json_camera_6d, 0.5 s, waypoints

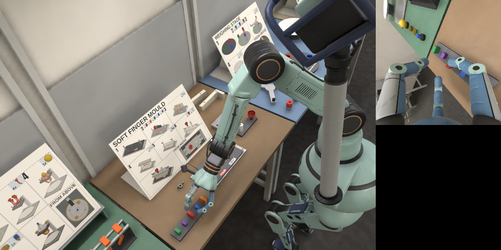R 17 302 1166, -43 89 15, 57 14 81, 45, tips 0 -31 147, 26 15 147, -26 15 147. Base. Camera 1146, -12 -67 -73
{"arm": {"position": [0.017, 0.302, 1.166], "rotation": [-0.699, -0.428, 0.572, 0.575, 0.140, 0.806], "gripper": 0.045, "thumb": [0.000, -0.031, 0.147], "index": [0.026, 0.015, 0.147], "middle": [-0.026, 0.015, 0.147]}, "base": [0.000, 0.000, 0.000]}

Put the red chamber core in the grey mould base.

{"arm": {"position": [0.008, 0.316, 1.170], "rotation": [-0.771, -0.401, 0.496, 0.478, 0.151, 0.865], "gripper": 0.046, "thumb": [0.000, -0.031, 0.147], "index": [0.027, 0.015, 0.147], "middle": [-0.027, 0.015, 0.147]}, "base": [0.000, 0.000, 0.000]}
